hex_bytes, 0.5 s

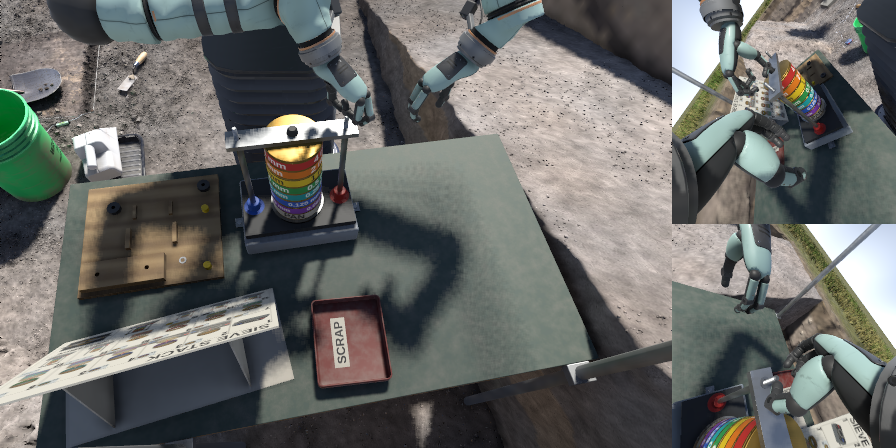R 43 539 484, 0 100 1, 75 1 -66, 14, tips 14 21 91, 14 58 91, 5 37 62. L 192 565 536, 0 100 0, 86 0 51, 42, tips 13 -12 104, 18 -67 105, 3 -67 105. Base. Camera 1587, 4 89 46, 100 -4 0

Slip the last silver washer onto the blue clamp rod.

51968F7097FF801902D318008008008008008008008008007FF8018008008008007A1800800800800800800800800800800800800
